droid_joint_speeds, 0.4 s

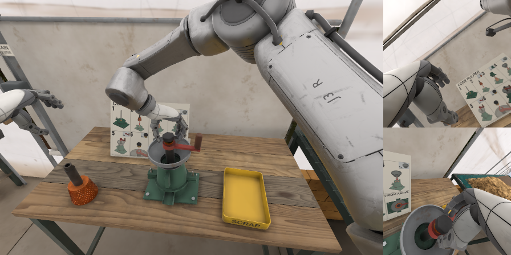R joints 122 18 -122 70 -67 86 -48, 630 -3 1156, 0 0 -100, 28 -96 0, 53, tips 13 16 134, 25 85 135, 6 85 135, -11 85 131. L joints 23 71 -9 132 41 -55 45, 631 337 1262, 54 -14 -83, -80 21 -56, 69, tips 12 -8 134, 25 -94 136, 6 -94 135, -11 -95 131. Torso joints 823. Base. Head -9 36. Camera 142 -9 1538, 80 -12 -58, -15 -99 0

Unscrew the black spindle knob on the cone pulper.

[-0.35, -0.21, -0.16, -0.95, 0.89, 0.80, 1.20, 0.49, 0.000, 0.000, 0.000, 0.000, 0.000, 0.000, 0.000, 0.000, 0.000, 0.000, 0.000, 0.000, 0.00, 0.00, 0.00, 0.00, 0.00, -0.01, 0.00, 0.33, 0.000, 0.000, 0.000, 0.000, 0.000, 0.000, 0.000, 0.000, 0.000, 0.000, 0.000, 0.000, -0.002, 0.000, 0.000, 0.000, 0.00, 0.00]
